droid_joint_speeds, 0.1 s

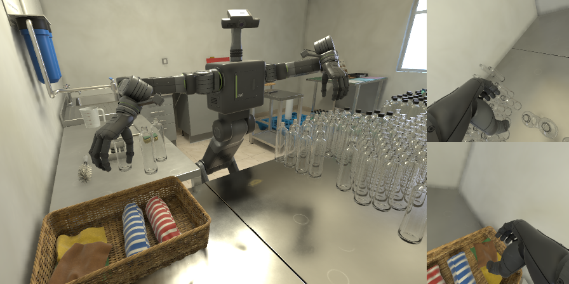R joints 87 105 -81 98 53 -70 65, 324 -712 323, 12 -11 -99, 41 -90 15, 56, tips 15 11 124, 21 82 125, 4 82 125, -13 83 122, -27 85 109. L joints 101 52 -76 119 82 -79 44, 427 146 400, 0 0 -100, -90 43 0, 60, tips 14 -10 124, 21 -84 125, 4 -84 125, -12 -85 122, -28 -87 109. Torso joints 361. Base. Camera 944 -806 604, -77 52 -38, 57 82 -4

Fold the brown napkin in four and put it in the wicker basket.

[0.01, 0.04, 0.27, 0.34, 0.24, -0.26, -0.21, 0.35, 0.000, -0.010, 0.000, 0.000, 0.012, 0.000, 0.000, 0.012, 0.000, 0.000, 0.012, 0.000, 0.000, 0.011, 0.000, 0.02, -0.01, 0.01, -0.01, 0.02, -0.02, 0.00, 0.31, 0.005, 0.010, 0.000, 0.000, -0.012, 0.000, 0.000, -0.009, 0.000, 0.000, 0.000, 0.000, 0.000, 0.000, 0.000, -0.003, 0.000, 0.000, 0.00]
